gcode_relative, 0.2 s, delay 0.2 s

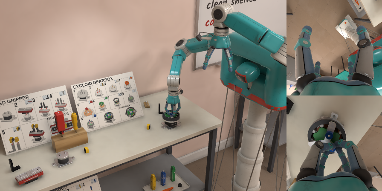R 284 -388 99, -2 0 -100, 41 91 -1, 6, tips 0 -4 118, 9 0 121, 0 15 124, -24 0 125. L 406 93 608, 0 0 -100, 0 -100 0, 126, tips 0 73 123, 73 0 123, 0 -73 123, -73 0 123. Base. Camera 1361 1102 1151, -45 -77 -45, -86 51 -1

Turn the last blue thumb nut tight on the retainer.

T1 G91 G1 X0.0 Y0.0 Z0.0 A0.0 B0.0 C0.0 S41.1
T1 M100 (thumb) 0.0 -12.3 2.5
T1 M100 (index) 6.8 0.0 1.5
T1 M100 (middle) 0.0 4.6 -1.5
T1 M100 (ring) -1.0 0.0 -1.2
